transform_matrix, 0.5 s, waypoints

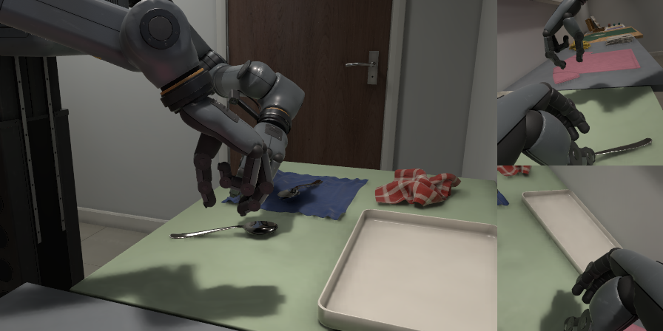R 566 -309 133, -13 0 -99, 94 32 -13, 28, tips 17 24 124, 26 69 124, 6 69 125, -13 41 66. L 501 -114 79, -32 -37 -87, -49 85 -19, 19, tips 17 -29 124, 25 -64 125, 6 -65 124, -13 -40 67. Base. Camera 804 -838 333, -35 90 -26, 93 37 0
right matrix: -0.319 0.938 -0.132 0.566 0.947 0.322 -0.004 -0.309 0.039 -0.127 -0.991 0.133; gripper: 0.028; thumb: 0.017 0.024 0.124; index: 0.026 0.069 0.124; middle: 0.006 0.069 0.125; ring: -0.013 0.041 0.066
left matrix: -0.814 -0.487 -0.317 0.501 -0.366 0.853 -0.371 -0.114 0.452 -0.186 -0.873 0.079; gripper: 0.019; thumb: 0.017 -0.029 0.124; index: 0.025 -0.064 0.125; middle: 0.006 -0.065 0.124; ring: -0.013 -0.040 0.067
base: 0.000 0.000 0.000

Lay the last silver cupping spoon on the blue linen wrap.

right matrix: -0.319 0.938 -0.133 0.566 0.947 0.322 -0.003 -0.309 0.040 -0.127 -0.991 0.132; gripper: 0.029; thumb: 0.016 0.024 0.124; index: 0.025 0.069 0.124
left matrix: -0.807 -0.423 -0.413 0.496 -0.234 0.870 -0.433 -0.137 0.543 -0.253 -0.801 0.080; thumb: 0.017 -0.030 0.124
